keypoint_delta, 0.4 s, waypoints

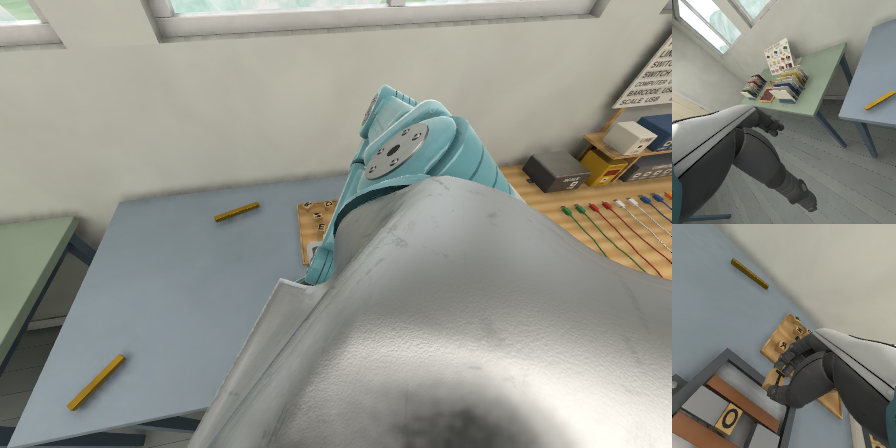R -44 601 335, -1 100 1, -16 -1 99, 23, tips 15 28 124, 24 65 126, 6 67 125. L -468 305 -235, 0 100 0, 94 0 -34, 96, tips 15 12 123, 21 -106 124, 4 -106 125. Base. Head -70 51. Camera 685, 0 77 63, 100 0 0

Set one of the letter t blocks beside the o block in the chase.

R514516445499500514503501484t502513496i499492498m500495498 L500500501 B501500500 E501500
